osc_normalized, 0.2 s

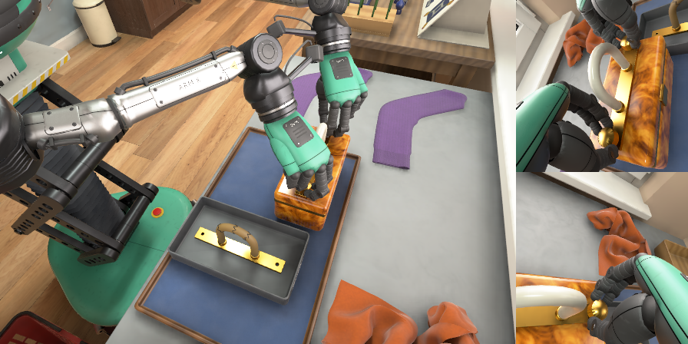R 637 -14 847, 1 1 -100, 82 -57 0, 19, tips 14 30 124, 24 62 125, 5 65 125, -10 41 57, -22 41 51. L 653 139 846, 1 0 -100, -52 86 0, 19, tips 16 -29 124, 24 -63 125, 6 -62 125, -10 -41 57, -22 -41 52. Camera 662 -340 1270, -20 60 -78, 96 29 -3

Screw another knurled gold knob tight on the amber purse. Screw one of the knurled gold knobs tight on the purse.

[0.001, 0.003, -0.002, -0.006, 0.003, 0.522, 0.56, 0.003, -0.017, 0.002, 0.001, 0.016, 0.002, 0.000, 0.015, 0.002, 0.000, 0.000, 0.000, 0.000, 0.000, 0.000, 0.000, 0.001, 0.000, -0.003, -0.002, 0.331, 0.56, 0.000, 0.016, 0.002, 0.001, -0.016, 0.001, 0.000, -0.018, 0.001, 0.000, 0.000, 0.000, 0.000, 0.000, 0.000]
